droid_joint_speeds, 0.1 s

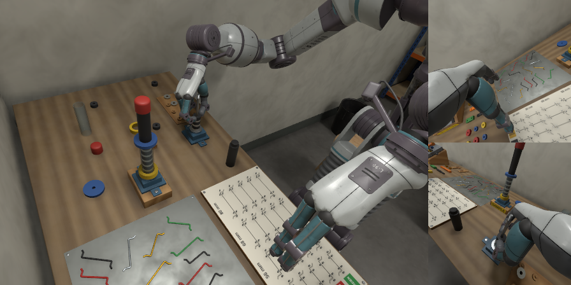R joints 1 39 17 121 67 -76 -4, 488 -361 76, -9 30 -95, 94 34 2, 10, tips 25 36 133, 27 78 136, 8 56 78. L joints 65 47 -49 132 41 -99 62, 584 143 256, 0 0 -100, -100 0 0, 119, tips 21 13 152, 30 -130 154, 6 -130 154. Torso joints 539. Base. Camera 874 216 644, -46 -56 -69, -83 55 11

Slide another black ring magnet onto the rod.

[0.00, 0.00, 0.00, 0.00, 0.00, 0.00, 0.00, 0.90, 0.000, 0.000, 0.000, 0.000, 0.000, 0.000, 0.000, 0.000, 0.000, 0.00, 0.00, 0.00, 0.00, 0.00, 0.00, 0.00, 0.00, 0.000, 0.000, 0.000, 0.000, 0.000, 0.000, 0.000, 0.000, 0.000, 0.000, 0.000, 0.000, 0.00]
